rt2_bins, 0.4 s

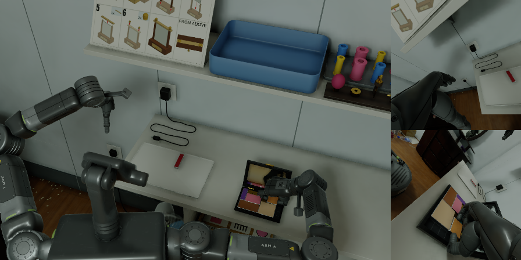R 371 -518 10, 24 -3 -97, 38 92 7, 20, tips 17 22 107, 17 70 108, 6 45 62, -10 43 56, -22 42 51. L 503 48 323, 0 0 -100, -100 0 0, 96, tips 15 12 123, 21 -106 124, 4 -106 125, -13 -107 122, -28 -104 102. Camera -554 -212 1255, 73 -2 -69, -3 -100 -1

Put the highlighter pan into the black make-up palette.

0 128 128 128 128 128 128 196 128 122 130 127 136 130 128 128 128 128 128 128 128 128 128 128 128 128 128 128 128 0 128 128 128 128 128 128 128 128 128 128 128 128 128 128 128
